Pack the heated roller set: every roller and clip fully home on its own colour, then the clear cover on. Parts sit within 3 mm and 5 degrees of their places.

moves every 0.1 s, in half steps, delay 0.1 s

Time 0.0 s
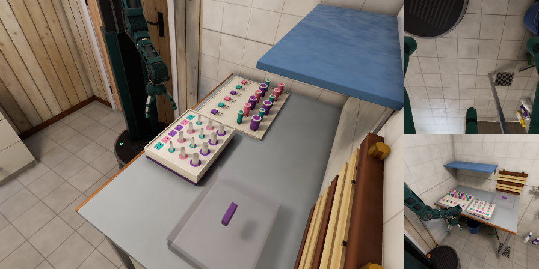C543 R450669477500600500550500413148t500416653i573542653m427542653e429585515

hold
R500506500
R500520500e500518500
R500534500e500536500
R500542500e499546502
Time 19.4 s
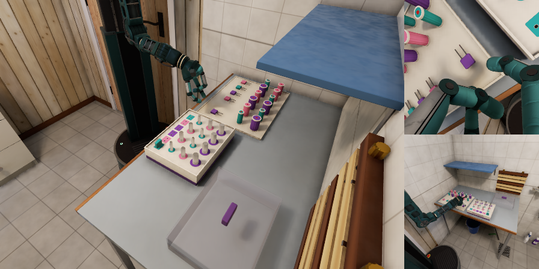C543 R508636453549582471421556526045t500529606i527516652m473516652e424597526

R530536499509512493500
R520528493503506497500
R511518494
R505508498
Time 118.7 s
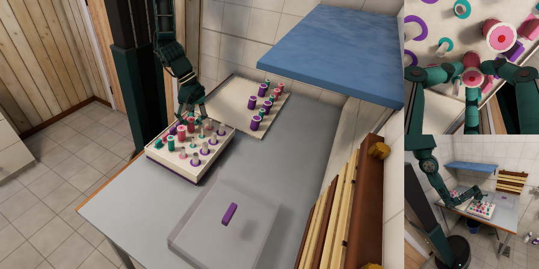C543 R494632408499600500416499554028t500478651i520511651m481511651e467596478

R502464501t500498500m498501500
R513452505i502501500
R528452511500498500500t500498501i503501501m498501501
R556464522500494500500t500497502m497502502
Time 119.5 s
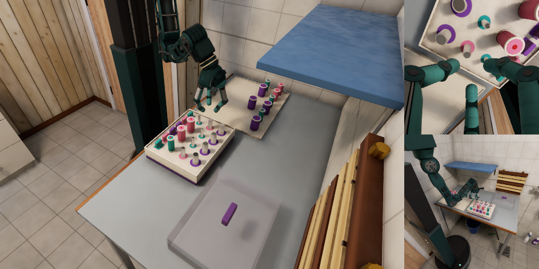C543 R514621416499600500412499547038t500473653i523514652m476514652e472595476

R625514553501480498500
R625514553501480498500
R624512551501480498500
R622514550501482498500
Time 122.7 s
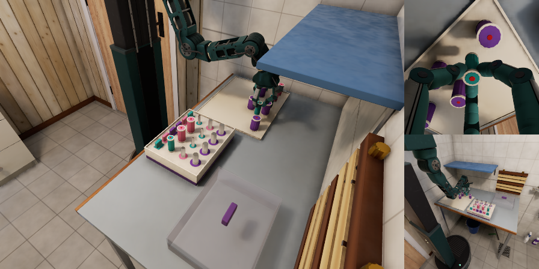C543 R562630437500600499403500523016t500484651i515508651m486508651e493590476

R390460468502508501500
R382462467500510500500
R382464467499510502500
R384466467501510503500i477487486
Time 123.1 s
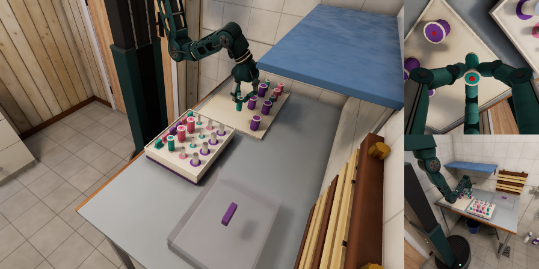C543 R539621431501600499405501530016t500484651i515508651m486508651e481593478

R386466466501510503500
R392470468501508503500
R402476470501506503500t500518490m523486485
R417490476499504502500
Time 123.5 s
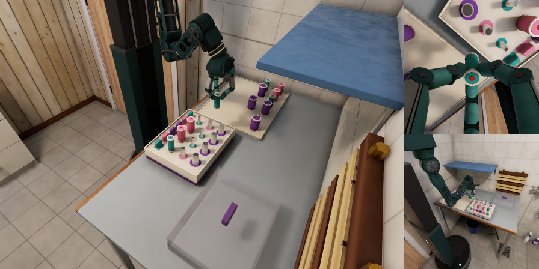C543 R514614423501600500407501536016t500484651i515508651m486508651e472595477

R431504479499504502500
R452520486
R471528491
R486528497
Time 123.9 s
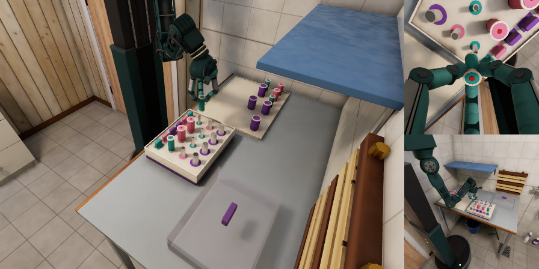C543 R502617420500600500408500538016t500484651i515508651m486508651e468596479

R496520499
hold
Ri478487486m522486485
R500500500
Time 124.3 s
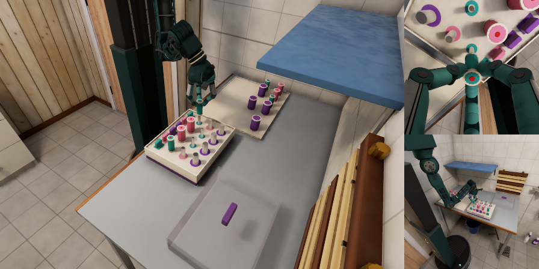C543 R502620420500600500408500538016t500484651i515508651m486508651e468596481

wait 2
R501504503497500501500
R501510503495500502500m522486485
R501518503m522486485
R501524503m522486485
R500532500m522486485
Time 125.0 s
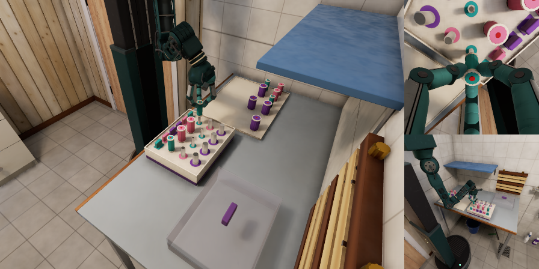C543 R502622420499600497408500538016t500484651i515508651m486508651e467596484

R500538500m522486485
R500536500m522486485
R500530500m522486485
R500520500m522486485
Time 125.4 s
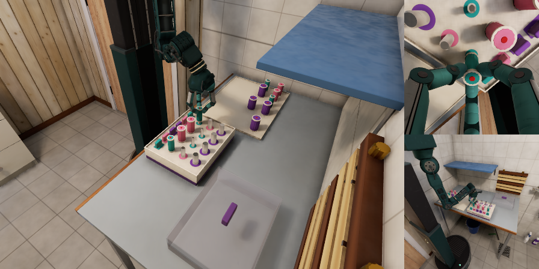C543 R502629420499600498408500538016t500484651i515508651m486508651e466597486

R499512502m522485485
R500506500m522485485
Rm522485485
Rm522485486
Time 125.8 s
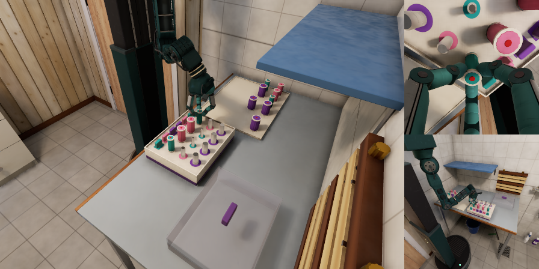C543 R502632420499600497408500538016t500484651i515508651m486508651e466597487

Rm522485486
Rt500514493i483490490m517489490
Rt500505498i494496497m506496497
R501502503t500499500i501500500m499500500
Rt500499500
R500502500t500498500i501501500m499501500
Rt500498500i501501500m498501500
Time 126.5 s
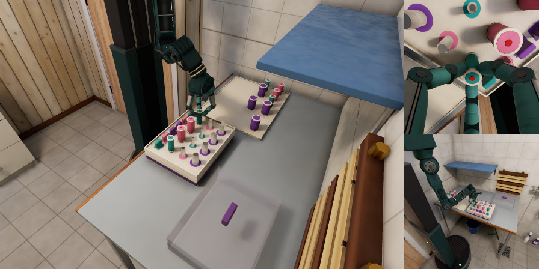C543 R502632421499600497408500538020t500482652i517510652m484509652e466597487

R500496500t500494500i505503500m495503500
R500484500t500488500i510506500m490506500
R502468501i509505501m491505501
R509456506
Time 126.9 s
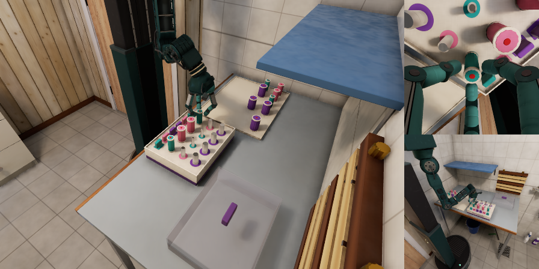C543 R502630420499600497408500538037t500473652i523513652m478513652e466597487

R520452514500498500500
R541460527500496500500
R562474539500492500500t500499501m499501500
R582488554502488501500
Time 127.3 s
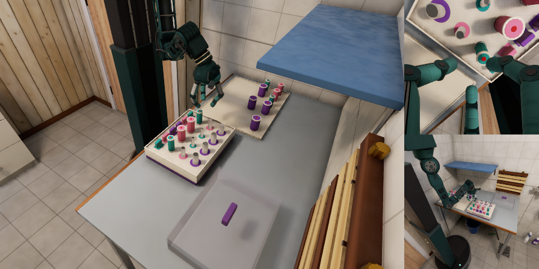C543 R510620426499600497406500535045t500469652i527515652m474515653e468596484

R598498562503484499500
R605506567501482498500
R607510568501480498500
R606510569503478499500
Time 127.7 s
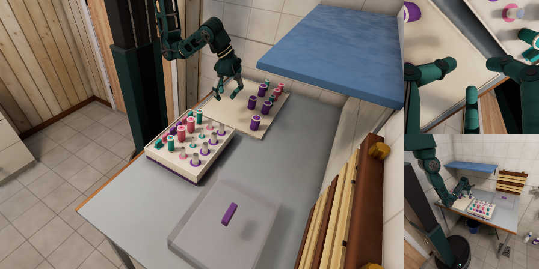C543 R529621437499600497403500525046t500468653i527515652m473516653e472596485

R606510569503476499500
R607508568501476498500
R607508568501474498500
R607510568503474499500
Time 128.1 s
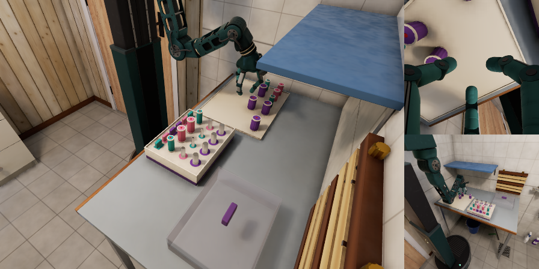C543 R551623452499600498400499508046t500468653i527515652m473516653e481595484

R607510568503476499500
R607510568503478499500
R605510567501480496500
R600510563501482496500
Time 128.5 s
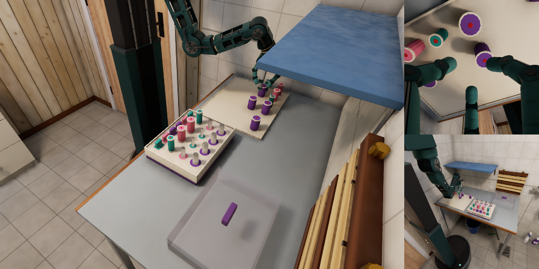C543 R574625466499600499400499491046t500468653i527515652m473516653e495590484

R593514558501484498500
R579522550501488498500
R564530540501492498500
R542538525
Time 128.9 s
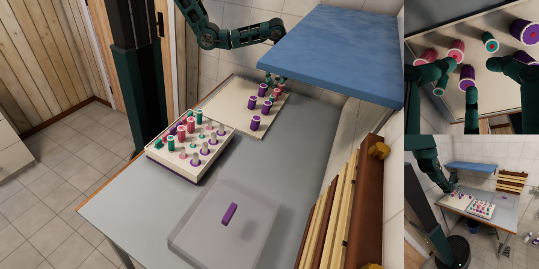C543 R593630479499600499402499480046t500468653i527515652m473516653e512581487

R523538511501498498500
R510532502501498498500
R503520499
hold
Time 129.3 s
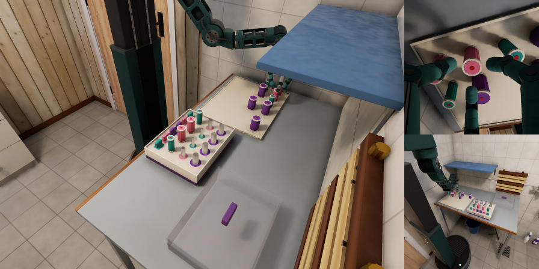C543 R597636481500600499402499478046t500468653i527515652m473516653e514580487

hold
R500500500
hold
R500504500t500504500i498499500m503499500
R501514498t500509500i493496500m507496500
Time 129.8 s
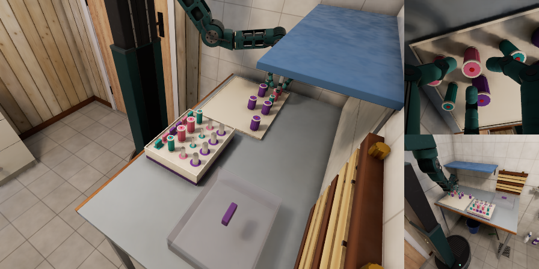C543 R597637481500600500402500479046t500469653i527515652m473516653e514580487

R501524498t500512500i490494500m510494500
R500526500t500504498i495497498m505497498
R500518500t500512495i485491493m515491493
R500510500t500501500i499500500m501500500
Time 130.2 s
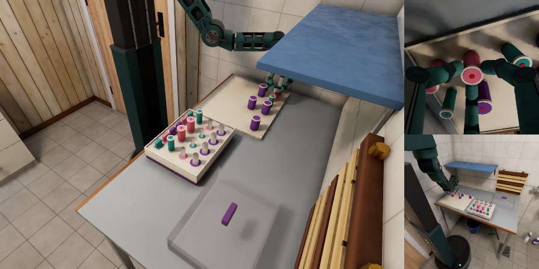C543 R597641481500600500402500479027t500478652i519511652m481511652e514580487

Rt500509497i490494496m510494496
Rt500518492i479488489m521488489
Rt500524487i471483481m529483481
Rt500523488i473484482m527484482
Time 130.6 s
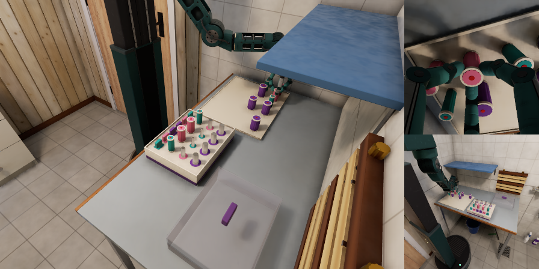C543 R597642481500600500402500479023t500481652i517510651m483510651e514580487

R500498500t500521489i475485484m525485484
R500488500t500520490i476486485m524486485
R500474500t500519490i477487486m523486486
R498454499i478487486m522487486
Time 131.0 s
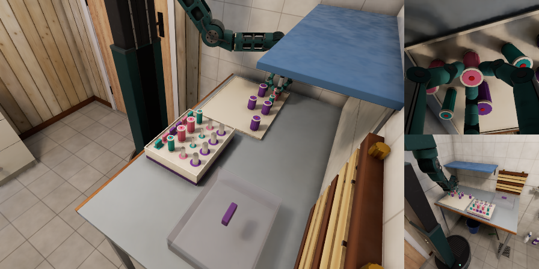C543 R597639481500600500402500479022t500481652i517510651m483510651e514580487

R495438496500502500500t500518491i478487487
R486434486500504500500i479487487m522487487
R474438473502506501500
R458448458502508501500m521487487
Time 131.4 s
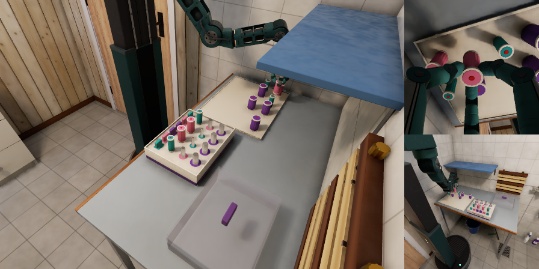C543 R594626478500600500402500481022t500481652i517510651m483510651e512581486

R444456446500510500500
R428468431499514502500
R416474418499520502500
R408482410499524502500
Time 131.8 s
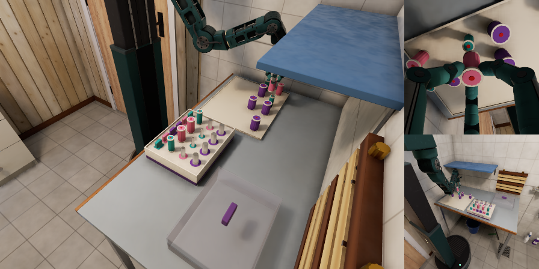C543 R582619467501600500401501489022t500481652i517510651m483510651e506585483

R405488407499526502500
R406490405499528502500
R404492405499530502500
R404492405500532500500
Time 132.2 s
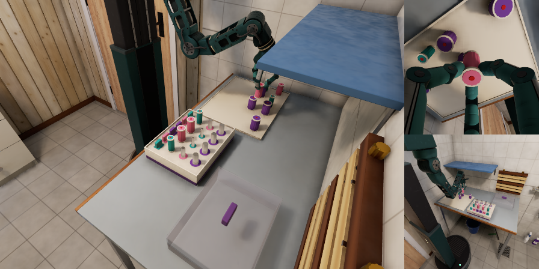C543 R562616447501600500400501509022t500481652i517510651m483510651e495589478

R406492405500534500500
R406492405499534502500
R406492405499534502500
R406490405499534502500
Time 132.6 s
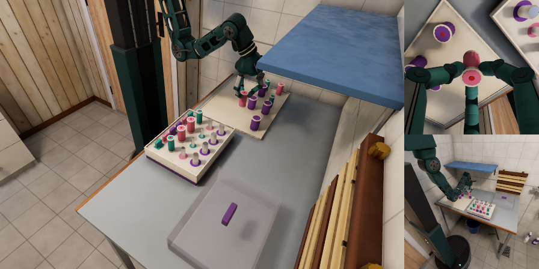C543 R542615427501600500406501533022t500481652i517510651m483510651e486591474

R406490405499534502500
R406490405499532502500
R403492406499530502500
R403492406499528502500i480487487m521487487
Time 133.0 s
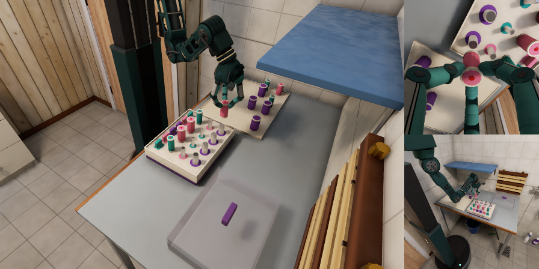C543 R519613405501600500418500557022t500481652i517510651m483510651e479590465

R404492405499526502500
R409492409499522502500i480487487m521487487
R413494414497518501500i480487487m521487487
R424504425498514499500i480487487m521487487
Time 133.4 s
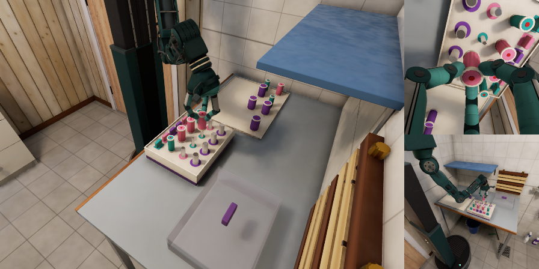C543 R501611388500600501427500568022t500481652i517510651m483510651e474587456

R437516437498510499500i480487487m521486487
R457528457499506502500i480487487m521486487
R473536475499504502500i480487487m521486487
R487532489i480487487m521486487
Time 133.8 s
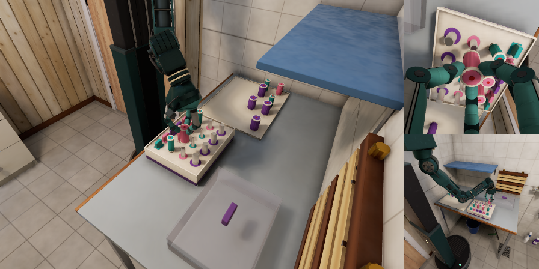C543 R489615376500600501432500573022t500481652i517510651m483510651e469584449

R497522497i480487487m520486487
R500510500i480487487m520486487
Ri480487488m520486488
Ri480487487m520486487
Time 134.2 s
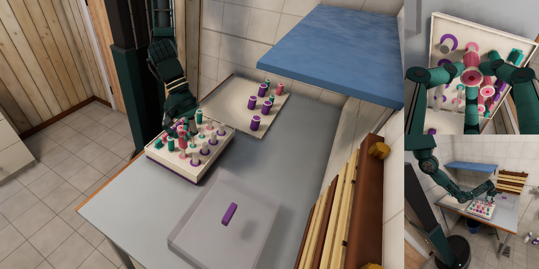C543 R488620375500600500432500574022t500481652i517510651m483510651e469584450

Ri480487487m520486487
R502500501i480487488m520486488
R502504501i480487488m520486488
R502508501499500502500i480486487m520486487
R500514500i480487488m520486487
R500522500i480487488m520486487
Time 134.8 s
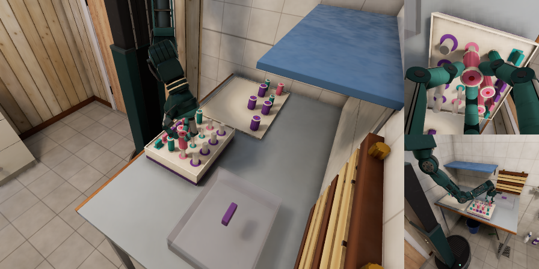C543 R489621375499600500432500574022t500481652i517510651m483510651e469585451

R500532500i480487488m520486487
R500538500i480487488m520486487
R500536500i480487488m520486487
R500528500i480486488m520486487
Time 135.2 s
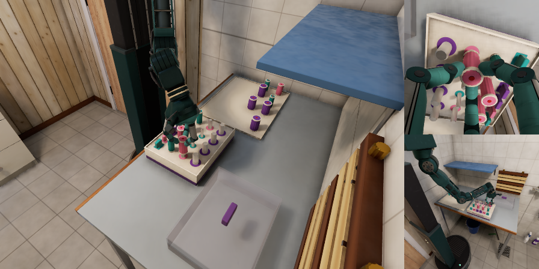C543 R489628375499600500432499574022t500481652i517510651m483510651e469586452

R500520500i480486488m520486487
R499512502i480486488m520486488
R500506500i480486488m520486488
Ri480486488m520486488
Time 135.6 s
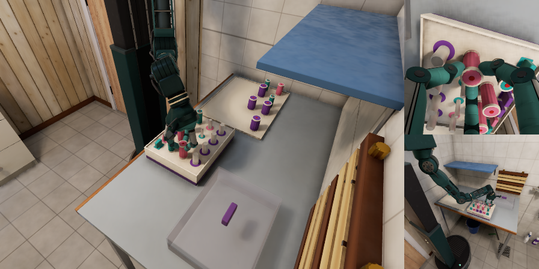C543 R488631375499600500432500574022t500481652i517510651m483510651e469586453

Ri480486488m520486488
Ri481486488m520486488
Rt500513494i485490492m515489492
Rt500505498i495496498m505496498
R502500501t500499500i501500500m499500500
Rt500499500
R500500500t500499500i501501500m499501500
Rt500498500i501501500m498501500
R500496500t500495500i504502500m495503500
R500482500t500494500i505503500
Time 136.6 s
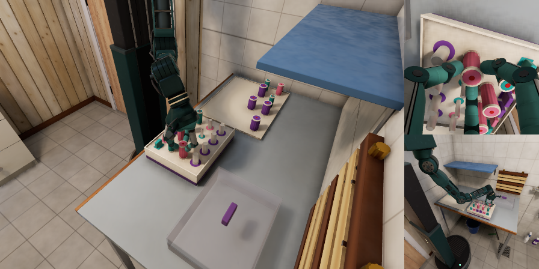C543 R489631375499600500432500574028t500478652i519511652m481511652e469586453

R501466503
R510454508
R522450520500496500500
R543460538500492500500
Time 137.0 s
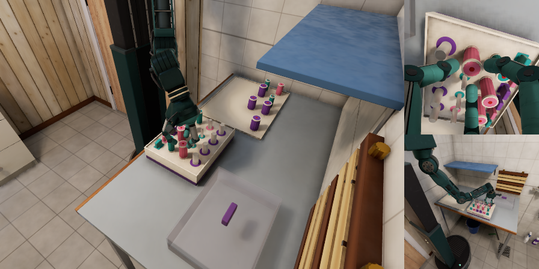C543 R490624377499600499432500573039t500472652i524514652m476514652e470586452

R561476558500490500500
R579492574500486500500
R591500585500480500500
R597508592503474499500
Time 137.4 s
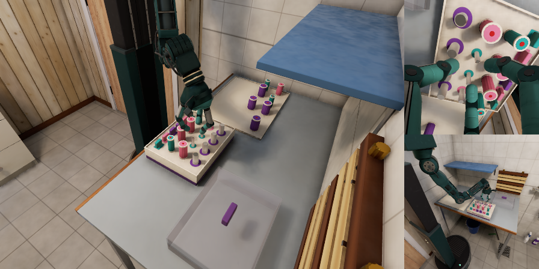C543 R501619387499600499427500568039t500472652i524514652m476514652e473588458

R597510592503472499500
R596510589503470499500
R596508589500468500500
R596508589500466500500
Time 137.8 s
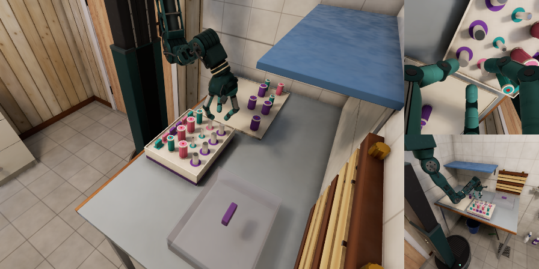C543 R524621409499600500413500550039t500472652i524514652m476514652e479592470

R596508589501466498500
R596510589503466499500
R596508589503466499500
R596508589501466498500
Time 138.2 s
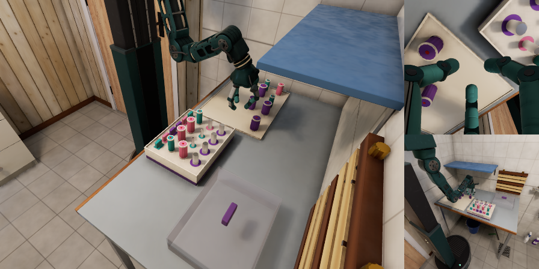C543 R542623425499600499405499530039t500472652i524514652m476514652e484592474

R596508589501468498500
R596508589501470498500
R596508589501472498500
R593510586501476498500
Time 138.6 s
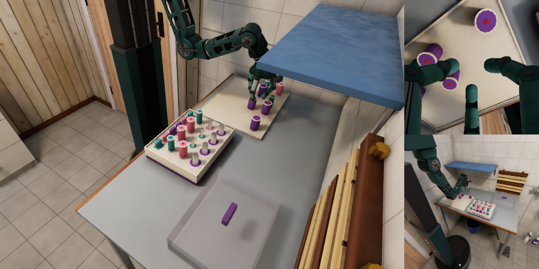C543 R563625444499600499400499506039t500472652i524514652m476514652e493590477

R588512582503480499500
R577520571503486499500
R561528558501490498500
R540536539501492498500
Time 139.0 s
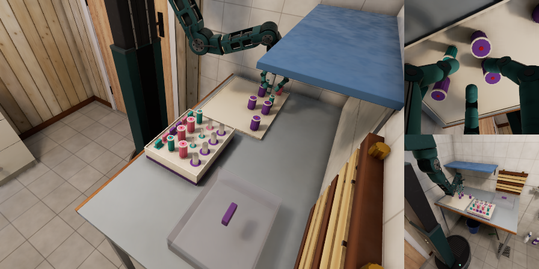C543 R583629463499600500400499491039t500472652i524514652m476514652e505585482

R525540523
R512532509501498498500
R504522501
hold
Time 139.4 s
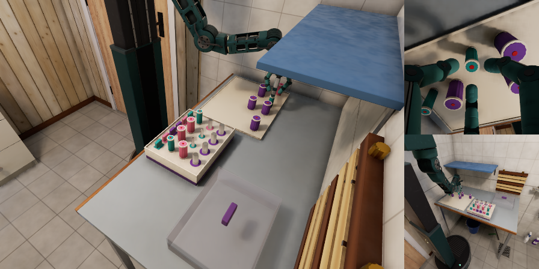C543 R588636467500600500401500487039t500472652i524514652m476514652e507584483

R498504499
hold
hold
R500514500t500502500i498499500m501499500
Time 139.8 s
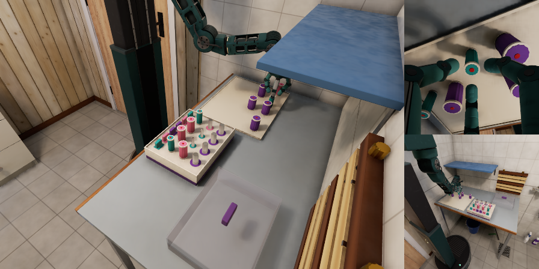C543 R588637467500600500401500487039t500472652i524514652m476514652e507584483

R500526500t500508500i494496500m506497500
R500528500t500511500i491495500m509495500
R500518500t500510500i491495500m509495500
R500510500t500505498i492496497m507496497
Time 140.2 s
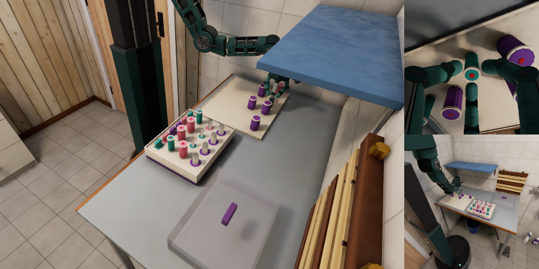C543 R588641467500600500401500487024t500481652i518510652m482510652e507584483

Rt500513493i482490490m518490490
Rt500521487i473485481m526485481
Rt500521488i473485481m526485481
Rt500521488i473484480m527484481
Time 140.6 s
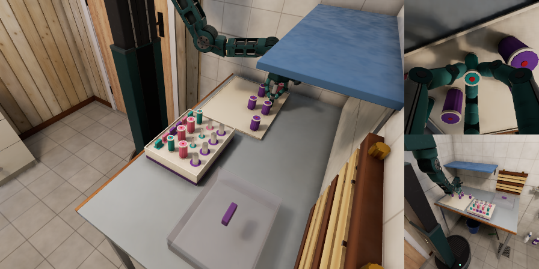C543 R588642467500600500401500487016t500484651i515508651m485508651e507584483

R500496500t500521488
R500486500
R500474500
R498456499
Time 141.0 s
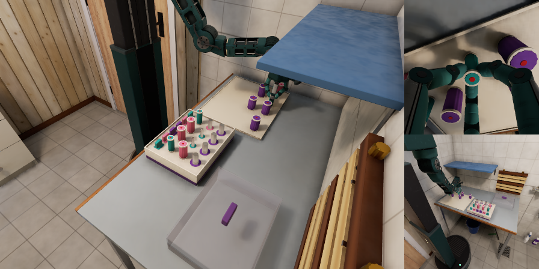C543 R588641467500600500401500487016t500484651i514508651m486508651e507584483

R495440496
R487438489500502500500
R476442478500506500500
R460448465500508500500
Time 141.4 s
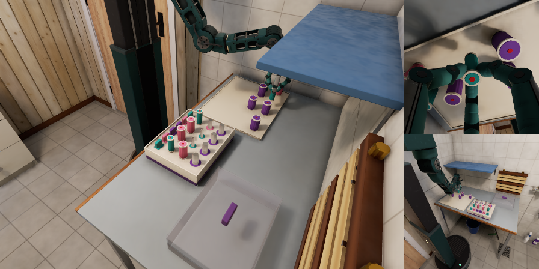C543 R587630466500600500401500488016t500484651i514508651m486508651e507584482

R444454452499508502500
R426464437499512502500
R416470424500518500500
R406478416502522501500
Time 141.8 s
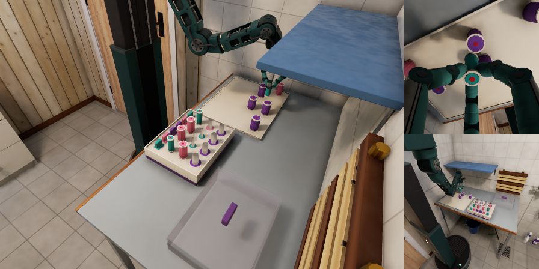C543 R573619454501600500400501496016t500484651i514508651m486508651e498588478

R401484414501522503500
R399488413499524502500
R401490412499526502500
R399490411499528502500
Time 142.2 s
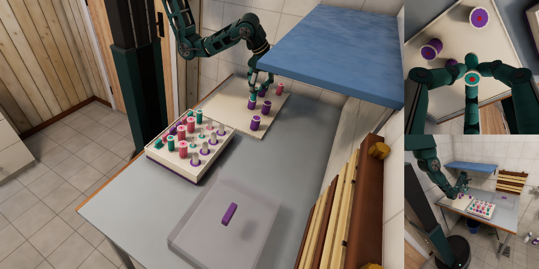C543 R552616436501600500401501514016t500484651i514508651m486508651e488591474

R401488412499528502500
R401488412499528502500
R399490411499526502500
R399488411499524502500
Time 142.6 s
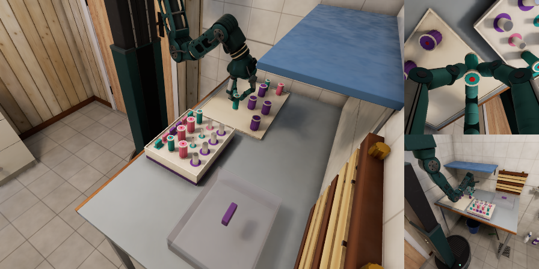C543 R531614418501600500406500534016t500484651i514508651m486508651e481591468

R401490414499522502500
R404490415499520502500
R409494419499518502500
R420504430500514500500
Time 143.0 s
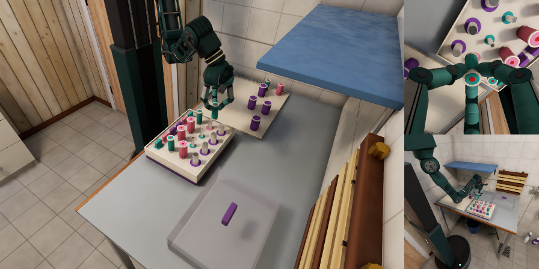C543 R513612402500600500411500546016t500484651i514508651m486508651e476589462

R435514442498510499500
R454526458497506501500
R473534476
R488532491
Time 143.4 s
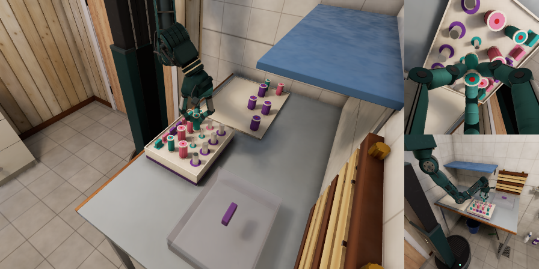C543 R498614389501600500415501553016t500484651i514508651m486508651e471588456

R497522497
R500512500
R500504500
hold
